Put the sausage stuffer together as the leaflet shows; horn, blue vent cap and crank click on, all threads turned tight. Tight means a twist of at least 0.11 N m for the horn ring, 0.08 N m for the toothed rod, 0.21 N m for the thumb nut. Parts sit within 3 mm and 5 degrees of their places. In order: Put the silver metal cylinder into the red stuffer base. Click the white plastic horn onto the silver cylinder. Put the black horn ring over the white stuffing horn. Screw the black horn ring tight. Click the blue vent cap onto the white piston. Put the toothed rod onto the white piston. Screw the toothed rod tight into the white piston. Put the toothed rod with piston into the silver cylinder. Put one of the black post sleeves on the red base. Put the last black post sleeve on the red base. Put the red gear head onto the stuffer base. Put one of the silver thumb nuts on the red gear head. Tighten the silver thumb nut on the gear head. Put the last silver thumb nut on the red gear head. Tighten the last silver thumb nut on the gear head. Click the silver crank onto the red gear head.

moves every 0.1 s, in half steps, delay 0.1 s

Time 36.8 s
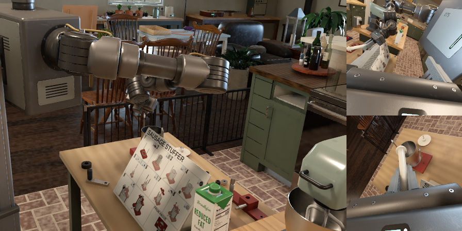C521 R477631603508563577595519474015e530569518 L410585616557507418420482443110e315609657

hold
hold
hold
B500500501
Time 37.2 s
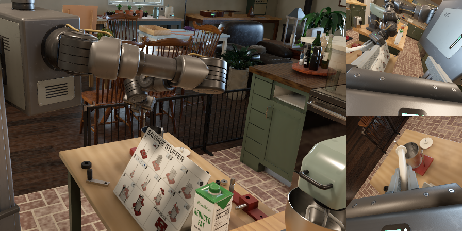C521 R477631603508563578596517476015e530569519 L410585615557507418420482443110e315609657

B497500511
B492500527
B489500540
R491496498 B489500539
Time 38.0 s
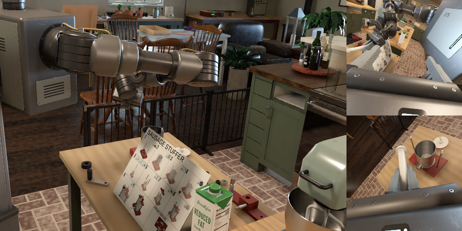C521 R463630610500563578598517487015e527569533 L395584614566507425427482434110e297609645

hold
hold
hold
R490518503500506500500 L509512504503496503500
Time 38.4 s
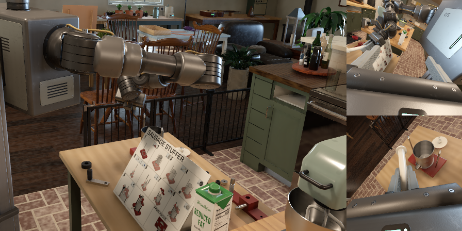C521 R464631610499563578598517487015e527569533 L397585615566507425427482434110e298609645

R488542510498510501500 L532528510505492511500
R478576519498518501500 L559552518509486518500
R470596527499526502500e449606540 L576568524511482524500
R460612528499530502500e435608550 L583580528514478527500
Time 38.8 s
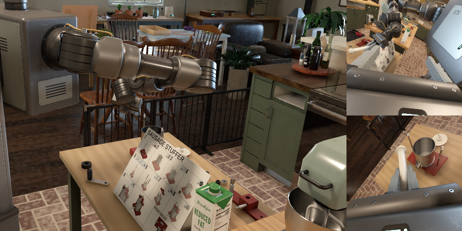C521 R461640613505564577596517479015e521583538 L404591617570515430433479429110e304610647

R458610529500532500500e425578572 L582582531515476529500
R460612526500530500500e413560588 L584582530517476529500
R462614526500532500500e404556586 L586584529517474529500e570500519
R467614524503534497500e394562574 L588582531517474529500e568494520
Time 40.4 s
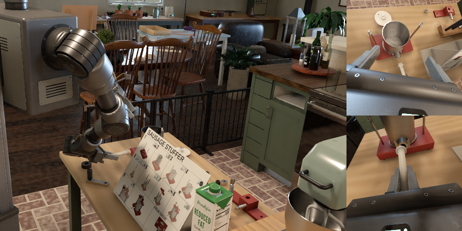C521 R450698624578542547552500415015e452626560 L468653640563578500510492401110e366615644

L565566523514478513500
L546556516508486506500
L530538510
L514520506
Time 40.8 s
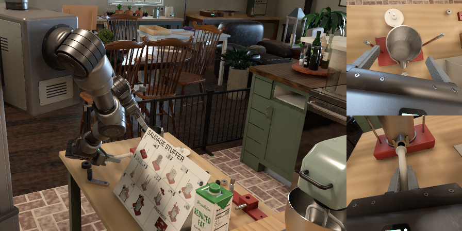C521 R451700624577542548552500415015e452627559 L479666644556582513522500403110e376614639

hold
hold
hold
hold
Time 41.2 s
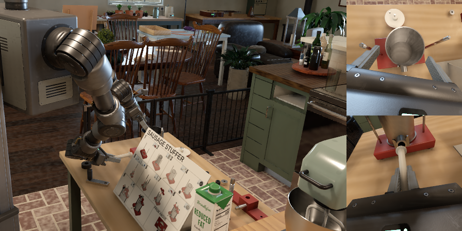C521 R451700624577542548552500415015e452627559 L480667644556582513523500403110e377614639

L511510501
L520522503501498502500
L526534503
L528540504
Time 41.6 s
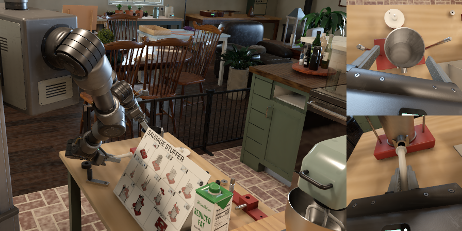C521 R451700624577542548552500415015e452627559 L483670645556582513523500403110e380613637

L531544506
L531542508
L527536507
L519530507
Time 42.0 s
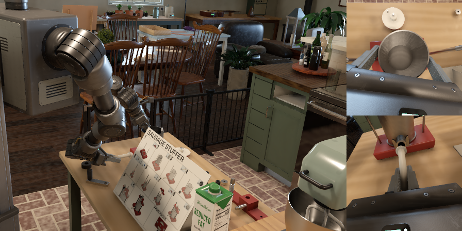C521 R451700624577542548552500415015e452627559 L489678646555582513523500403110e387612632

L509518504
hold
L500500500
hold
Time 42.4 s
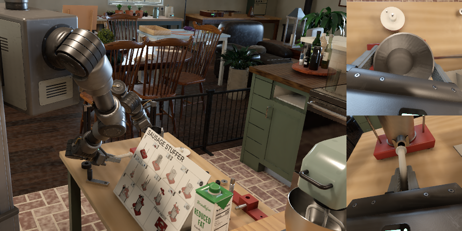C521 R451700624577542548552500415015e452627559 L491681646556582514523500403110e389611631

hold
L501500498500500500460
L501500498500500500460
L499500498500500500460
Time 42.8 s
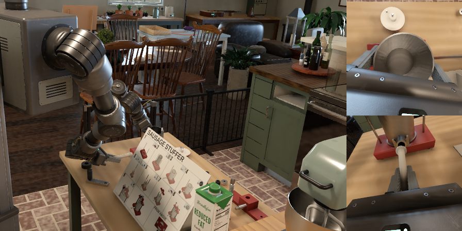C521 R451700624577542548552500415015e452627559 L491681646556582514523500403107e389611631

L498500501500500500460
L498500501500500500490
L500500500500500500490
L500500500500500500490
L498500501
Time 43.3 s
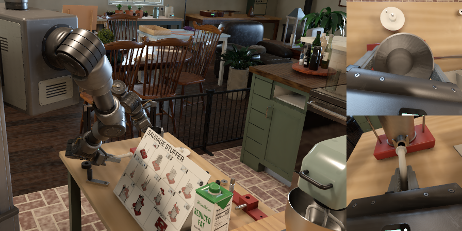C521 R451700624577542548552500415015e452627559 L491681646556582513523500403104e390611631

hold
hold
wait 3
R501500502
R505500503
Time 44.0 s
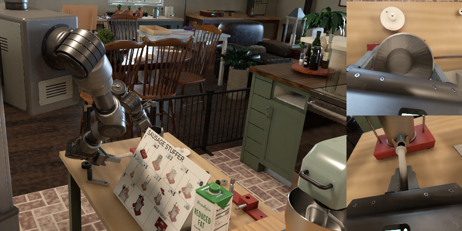C521 R451700624577542548552500415015e452627559 L491681646556582513523500403104e389611631

R507502504
R510502505500502500500
R510502505
R510502505
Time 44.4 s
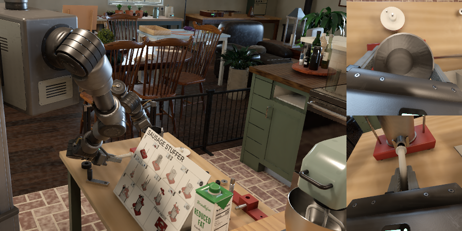C521 R452701625578542547552500414015e451627559 L490681646556582513523500403104e389611631

R512502505
R512502505
R512500505
R510500505
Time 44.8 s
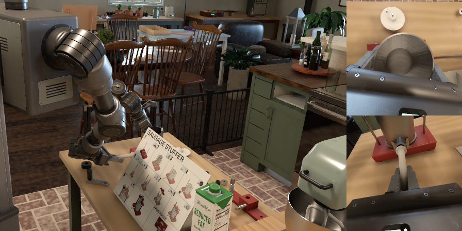C521 R454701626578542547552500414015e452627559 L490681646556582514524500403104e389611631

R510500505
R510500505
R507500504 L501500498
hold
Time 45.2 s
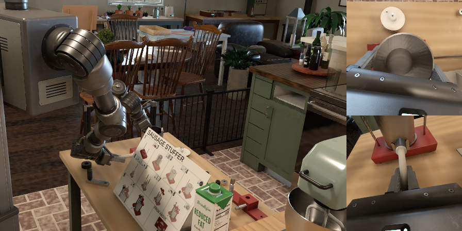C521 R456701627578542547552500415015e453626560 L490681646556582513523500403104e389611631

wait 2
R502498501
R505498503 L500502500
R507498504 L500504500
R509498504
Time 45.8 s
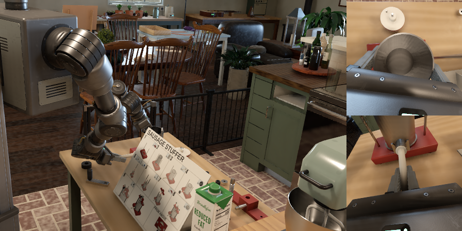C521 R457701628578542547552500414015e453626560 L491681646556582513523500403104e390611631

R510498505500500500500 L498506499
R512498507 L498508499
R512498507 L495510497
R515498508 L495512497
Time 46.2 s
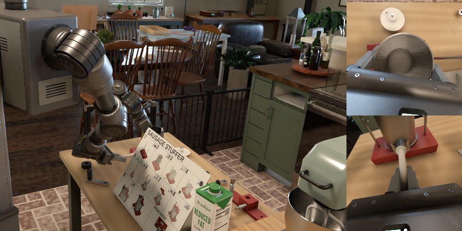C521 R457701628577543547552500414015e454626560 L491681647556582514523500403104e390611631

R513498509 L493512498
hold
R512498507 L495512497
hold
L493512498
hold
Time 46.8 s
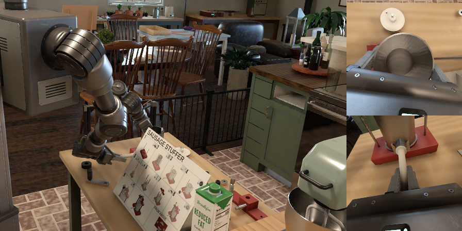C521 R457701628577543547552500414015e454626560 L491681647556582514523500403104e390611631

hold
R515498508 L494514495
R517496510 L493516496
R520496511
R523496514 L493518496
R525496516 L493520496
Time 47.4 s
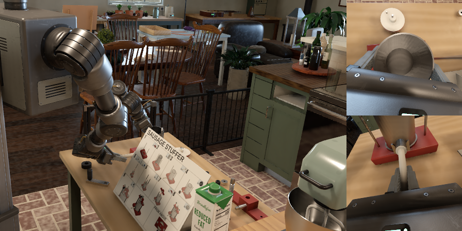C521 R457701628577543547552500414015e454626560 L491681647556582514523500403104e390611631

R528496517 L493522496
R532496518 L493524496
L493526496
R535496519
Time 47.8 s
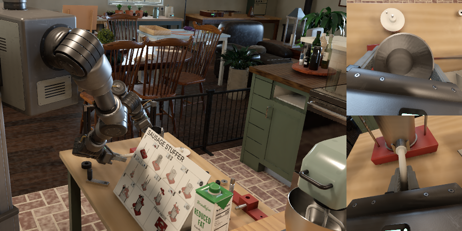C521 R457701628577544546552500414015e454626560 L491681647556581514523500403104e391610630

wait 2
R537496519
R539496520
R542496521
R542496521
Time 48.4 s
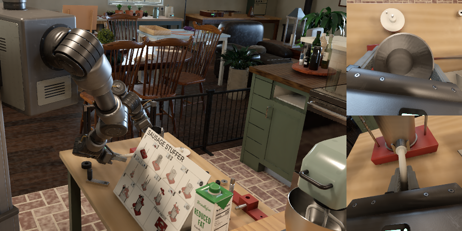C521 R457701628577543547552500415015e454626560 L491681647557581514524500403104e390611630

R543496521 L490528495
R546496522
hold
hold
hold
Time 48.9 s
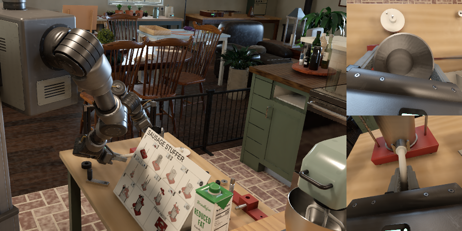C521 R458701628577543547552500415015e454626560 L491681647557581514524500403104e390611630

R541496519 L490526495
R536496517 L492524494
R531496514 L492522494
R526498511 L492520494
R522498510 L493518496
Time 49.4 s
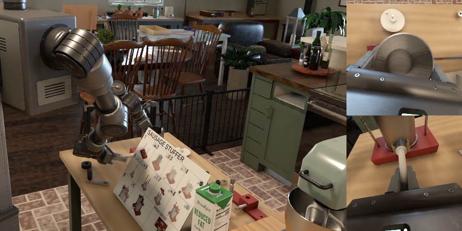C521 R458701628577543547552500415015e455626560 L491681647557581514524500403104e390611631

R517498508 L494516495
R512498505 L494514495
R505498503 L494512495
R501498502 L495510497
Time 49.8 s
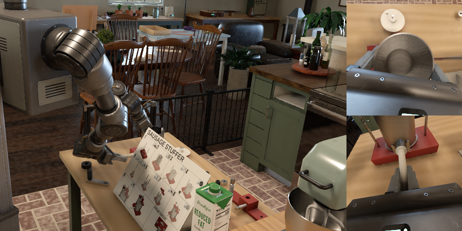C521 R458701628577543547552500415015e454626560 L491681647557581514524500403104e389611631

R496498499 L495508497
hold
hold
hold
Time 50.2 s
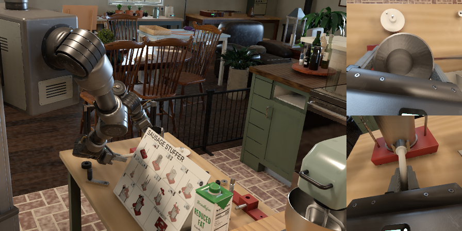C521 R457701628577543547552500414015e454626560 L491681647557581514523500403104e389611631

L500500500500500500500
hold
hold
hold
R498498499500500500514 L500500500500500500510
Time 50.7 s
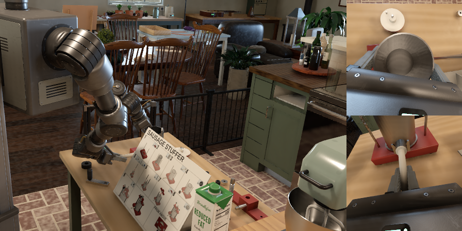C521 R457701628578543547552500414015e453626560 L491681647557581514523500403104e389611631

hold
hold
hold
hold
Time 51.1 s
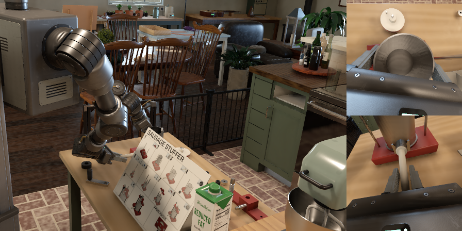C521 R457701628578543547552500414029e453626560 L491681647557581514523500403110e389611631

R489494491
R472484481
R454472470505498509500
R443460462509496523500
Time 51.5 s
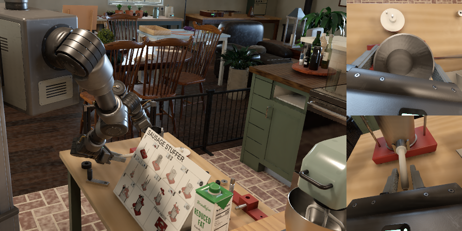C521 R453699626577543547552500414029e456625560 L491681647557581514523500403110e389611631

R452458464512492542500
R468458470515492558500
R482460474516494570500 L491490496499500502500
R483460471513496575500 L477476492499500504500
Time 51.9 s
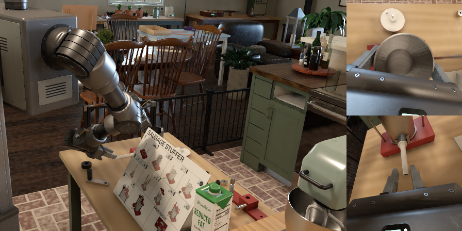C521 R445691619560559554552522418029e474620558 L491681647557581514523500403110e388611632

R481460457510500576500 L457458487
R477460442505504576500 L443446483
R481464435502508566500 L435458483
R489472434500508552500 L435486483500502500500
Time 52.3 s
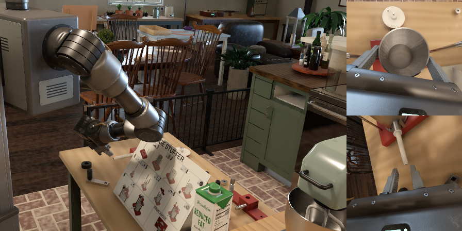C521 R441683611526578557533548419029e489628532 L483673644556582514523500403110e377614638

R492478438499510540500e475562347 L439510482500502500500
R494482437498510536500e447558351 L439518482499502498500
R494478427497514532500e429552354 L428524481499504498500
R496474414495518526500e400546354 L417528478
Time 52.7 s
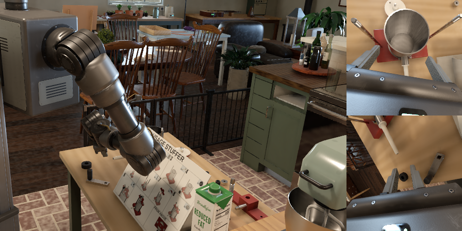C521 R439679598507583555514554417029e480640503 L471674641556582513522500403110e365619640

R495468404493520521500e449516390 L403534474500504500500
R496468399494522514500e561466459 L393538468499504498500
R504472413495522506500e630442517 L389542468499504498500
R510484433496518501500e604450528 L389546470499504498500
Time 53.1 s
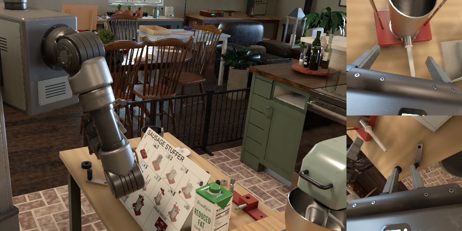C521 R437673580503586552496552415029e484637491 L451680636558581512520500402110e344625640

R506492457498512501500e543476513 L392544471
R498498471498506501500e517490501 L384542467499504498500
Re501500498 L381540463501504498500
L384540467501504498500
